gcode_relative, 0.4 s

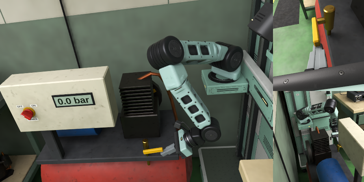R 523 188 611, 84 -3 -55, 1 -100 6, 0. Camera 482 916 1366, 14 -85 -51, -99 -8 -13

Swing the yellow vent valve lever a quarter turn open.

G91 G1 X21.5 Y0.0 Z40.2
